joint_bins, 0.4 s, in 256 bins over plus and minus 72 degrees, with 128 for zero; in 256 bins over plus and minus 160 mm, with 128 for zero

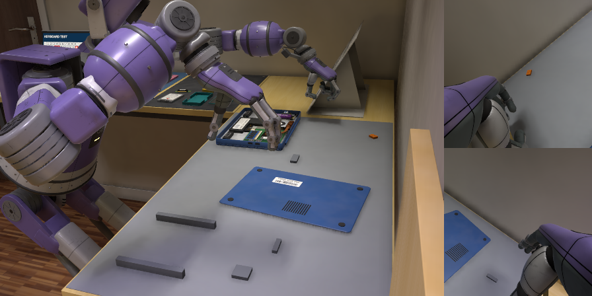R joints 120 58 -57 119 -109 97 -126, 514 -215 220, 0 0 -100, 100 0 0, 96, tips 15 -12 123, 21 106 124, 4 106 125, -13 107 122. L joints 108 77 -71 78 95 -57 -12, 565 480 75, -2 -3 -100, -98 18 1, 19, tips 16 -23 106, 17 -71 108, 6 -44 74, -10 -40 66. Torso joints 313. Base. Camera 735 -913 514, -32 86 -39, 94 33 -5

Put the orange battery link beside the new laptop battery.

128 128 128 128 128 128 128 255 128 128 128 128 128 128 128 128 128 128 128 128 141 97 113 116 79 120 209 45 128 128 128 128 130 128 128 128 128 128 128 128 127 128 128 128
